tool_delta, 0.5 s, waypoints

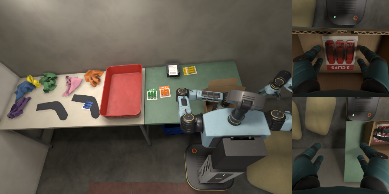R 664 1174 626, 0 100 0, -100 0 2, 93, tips 19 -55 131, 19 54 131, -19 54 131, -19 -54 131. L 399 1363 616, 0 100 0, -100 0 0, 93, tips 18 55 131, 19 -55 131, -19 -54 131, -19 54 131. Base. Camera 1390, -13 85 51, 99 15 0

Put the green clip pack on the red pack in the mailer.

R500500500500500500501t500500500i500500500m500500500r500500500 L503538403500503500501t500501500i500500500m500500500r500500500 B500500500
